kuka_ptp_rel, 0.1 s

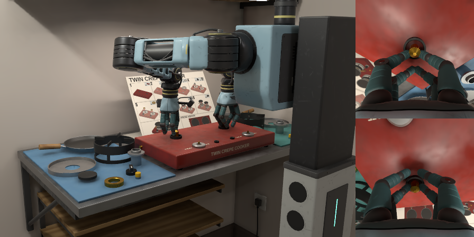R joints 42 37 -53 112 -123 105 157, 420 -144 85, -1 0 -100, 16 99 0, 12, tips 19 -15 130, 19 13 129, -19 16 131, -19 -16 131. L joints 89 35 -106 101 -94 74 -163, 460 119 84, 0 0 -100, -65 76 0, 11, tips 18 14 130, 19 -14 130, -19 -4 127, -19 6 127. Torso joints 714. Base. Camera -664 938 464, 77 -59 -23, -60 -80 1

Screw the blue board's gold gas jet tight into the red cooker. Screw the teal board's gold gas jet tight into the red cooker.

R: GRIP(0.0)
R: SET_thumb({thumb_x 0.0, thumb_y 5.5, thumb_z -2.9})
R: SET_index({index_x 0.0, index_y -8.0, index_z -5.2})
R: SET_middle({middle_x 0.0, middle_y -7.0, middle_z -5.5})
R: SET_ring({ring_x 0.0, ring_y 7.5, ring_z -5.5})
L: GRIP(0.0)
